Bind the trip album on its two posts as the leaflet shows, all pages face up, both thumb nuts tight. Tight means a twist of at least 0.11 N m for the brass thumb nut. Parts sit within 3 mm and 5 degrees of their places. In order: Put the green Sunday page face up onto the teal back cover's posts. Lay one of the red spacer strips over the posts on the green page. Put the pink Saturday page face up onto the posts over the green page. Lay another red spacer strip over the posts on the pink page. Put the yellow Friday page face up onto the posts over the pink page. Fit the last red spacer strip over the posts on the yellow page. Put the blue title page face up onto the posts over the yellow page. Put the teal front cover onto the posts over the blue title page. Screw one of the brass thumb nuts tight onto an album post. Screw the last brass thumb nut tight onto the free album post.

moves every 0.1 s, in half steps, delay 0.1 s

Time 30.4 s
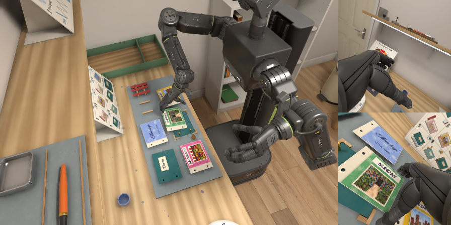C550 R490723446515599504404515475081t511479597i519600597m503601599r489602595l475598578e489638514 L534634337415541532539508592081t513510603i518411604m503410605r489410602l476412586e618685351

Rt498504502m500501500r499503498l498501500
Rt498503501i501503498m500502499r500502499l498501499
Rt498502501i501503498m500502500l498501499
Rt498501501i500503498l498501499
Rt499501501i500503498r500501500l498501499
Rt497502501m500501500l498501499
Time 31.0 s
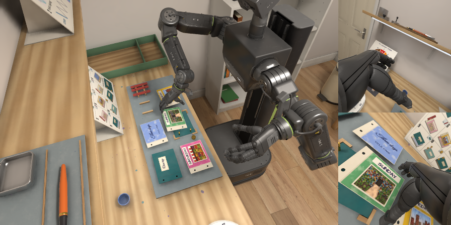C550 R490723446515599504404515475081t507484600i521606594m503604599r487606593l472598578e489638514 L534634337415541532539508592081t513510603i518411604m503410605r489410602l476412586e618685351

Rt496503500m500502499r500501500
Rt496503500i500501499r500501499
Rt497502501r500502499l499501499
Rt501500500m500501500
Rt501500500r500501500
Rt498503501i500500501r500501500l499501499
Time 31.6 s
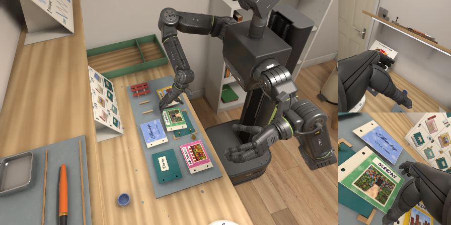C550 R490723446515599504404515475081t502488601i521608592m503606598r487608592l470599577e489638514 L534634337415541532539508592081t513510603i518411604m503410605r489410602l476412586e618685351

Rt500503501m500501500
Rt500501500i500500501r500501499
Rt498500500i500502499r500502499l500501499
Rt500499500i500503498m500501500
Rr500501500l500501499
Rt497502500i500503498r500501499
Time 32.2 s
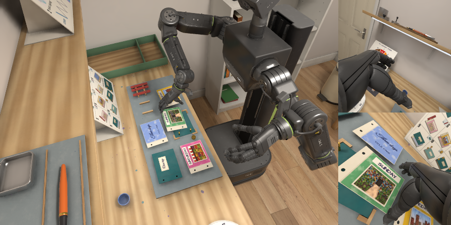C550 R490723446515599504404515475081t501489601i521610592m503607598r487611591l469601575e489638514 L534634337415541532539508592081t513510603i518411604m503410605r489410602l476412586e618685351

Rt496502500i500503498m500501500r500501499
Rt496501500l500501499
hold
Ri501501499m500501500
Rt500499500l499501499
Rm500501500
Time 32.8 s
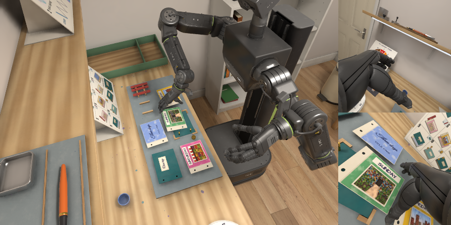C550 R490723446515599504404515475081t498490601i521614589m503609598r487612590l469602574e489638514 L534634337415541532539508592081t513510603i518411604m503410605r489410602l476412586e618685351

Ri500501499m500501500
Rt512496500i497483511m500487505r503487508l508491509
Rt514489497i496487509m500490502r503489506l508495505
Rt511486493i497495502m500501496r502497500l506501499
Rt504483488i499506494m500509491r501507493l500507492
Rt502488490i500510491m500507493
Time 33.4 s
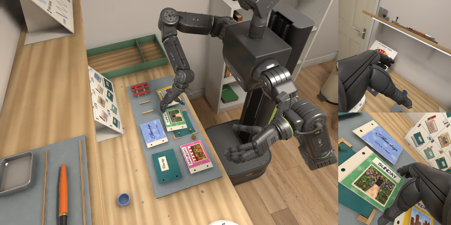C550 R490723446515599504404515475081t511480599i518600599m503602600r489602595l476597579e489638514 L534634337415541532539508592081t513510603i518411604m503410605r489410602l476412586e618685351

Rm500504495r500505495l499504495
Rm500502497l499504495
Ri500502498
hold
R500502503500500503500t500502503i500496503m500497503r500498502l501496504
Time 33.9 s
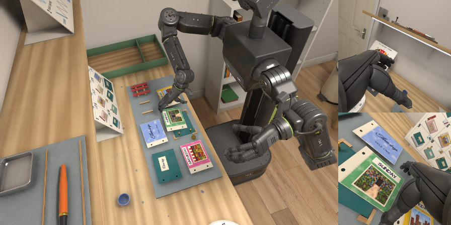C550 R490723446515599504404515475081t512469589i518610590m503610591r489611588l475604571e489638514 L534634337415541532539508592081t513510603i518411604m503410605r489410602l476412586e618685351

R494510509497498512500t500505504i500494504m500495504r500495504
R489522515494496522500t500504504i500494504m500495504r500496504l501496505
R485528521491492529500t500504503i500495504m500495504r500496504e496516501
R487530519491492529500r500496503
R491530514493494520500
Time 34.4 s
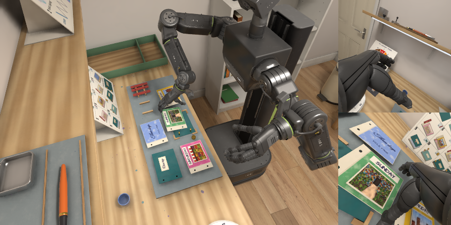C550 R488726448505600502404505473081t512473593i518604594m503605595r490606592l476599577e489640514 L534634337415541532539508592081t513510603i518411604m503410605r489410602l476412586e618685351

R495528506t500502502
R498520504t500501501i500498501m500498501
Ri500501500m500499500
Rt500501500i500501500
R501498502
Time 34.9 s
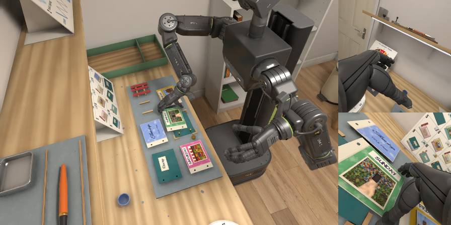C550 R486732449496600498405496470081t513476595i518601597m503602597r490603594l476599577e488644514 L534634337415541532539508592081t513510603i518411604m503410605r489410602l476412586e618685351

Rm500501500
hold
R498500501
R497506500
R494508499
R492506499
R488502497
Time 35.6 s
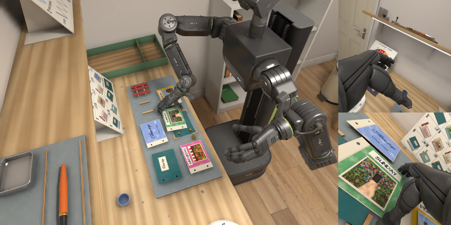C550 R486733449496600498405496470081t512477596i518603596m503603597r490603594l476599577e488645514 L535634337415541532539508592081t513510603i518411604m503410605r489410602l476412586e618685351

R486500498
R485498496
R486498498
R490498497
R494498499
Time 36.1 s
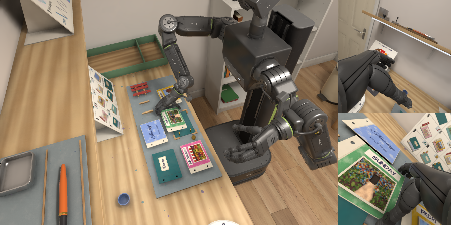C550 R482733448496600499405496470081t512477596i518603596m503603597r490603594l476599577e488645514 L534634337415541532539508592081t513510603i518411604m503410605r489410602l476412586e618685351

R500498500
R507498502e503494490
R508498504e503494490
Re502496493
hold
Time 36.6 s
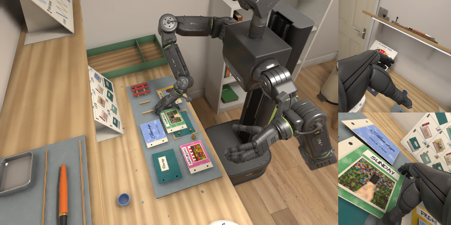C550 R482733447496600498405496470081t512477596i518603596m503603597r490603594l476599577e488645513 L534634337415541532539508592081t513510603i518411604m503410605r489410602l476412586e618685351

hold
hold
R508498497507496502500
R511496492512492506500
R511496485511492505500
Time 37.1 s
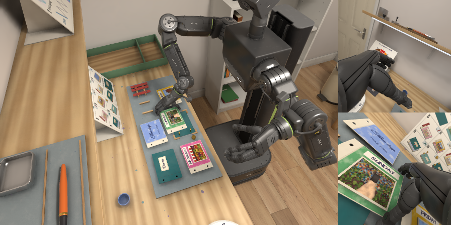C550 R483733447495600500405496469081t512477596i518603596m503603597r490603594l476599577e488644513 L534634337415541532539508592081t513510603i518411604m503410605r489410602l476412586e618685351

R507498485
R505500489
hold
hold
hold
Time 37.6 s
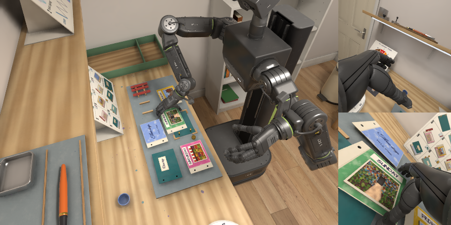C550 R484732444494600504406495466081t512477596i518603596m503603597r490603594l476599577e489644508 L534634337415541532539508592081t513510603i518411604m503410605r489410602l476412586e618685351

hold
Rt501504503i500492504m500495503r500496503l501495504
Rt501505504i500492505
Rt500504503m500495503r500496503l500496504
Rt500501501i500501500m500495503r500496503l500495504
Rt500497497i500500499m500496503r500496503l500495504
Rt500500499i500495502m500501500r500494504l500495504
